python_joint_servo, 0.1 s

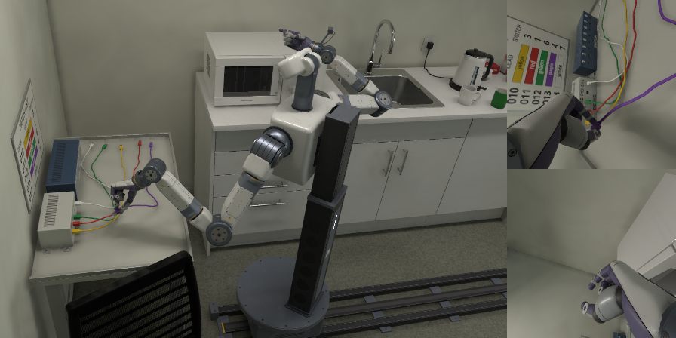R joints 106 130 -67 136 -68 18 -73, 340 -406 573, 62 69 37, 77 -63 -12, 14, tips 15 26 125, 16 67 125, 6 44 75, -10 40 66, -21 39 59. L joints 12 28 25 112 17 -88 -34, 499 530 120, 5 50 -86, -99 12 1, 2, tips 15 -34 124, 16 -57 126, 7 -45 63, -10 -42 56, -22 -42 51. Torso joints 656. Base. Camera -519 1539 1303, 36 -74 -57, -87 -49 8
right.servo_j([1.844, 2.264, -1.170, 2.375, -1.191, 0.316, -1.273])
right.gripper.move(0.014)
right.move_thumb(0.015, 0.026, 0.125)
right.move_index(0.016, 0.067, 0.125)
right.move_middle(0.006, 0.044, 0.075)
right.move_ring(-0.010, 0.040, 0.066)
right.move_little(-0.021, 0.039, 0.059)
left.servo_j([0.212, 0.491, 0.437, 1.961, 0.290, -1.536, -0.599])
left.gripper.move(0.002)
left.move_thumb(0.015, -0.034, 0.124)
left.move_index(0.016, -0.057, 0.126)
left.move_middle(0.007, -0.045, 0.063)
left.move_ring(-0.010, -0.042, 0.056)
left.move_little(-0.022, -0.042, 0.051)
torso.move(0.656)
base.move(0.000, 0.000, 0.000)

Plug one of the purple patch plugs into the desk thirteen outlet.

right.move_index(0.015, 0.067, 0.125)
right.move_little(-0.020, 0.039, 0.059)
left.servo_j([0.291, 0.535, 0.385, 1.834, 0.427, -1.466, -0.726])
left.gripper.move(0.000)
left.move_thumb(0.018, -0.060, 0.115)
left.move_index(0.021, -0.032, 0.115)
left.move_middle(0.007, -0.045, 0.062)
left.move_ring(-0.010, -0.044, 0.056)
left.move_little(-0.021, -0.042, 0.051)
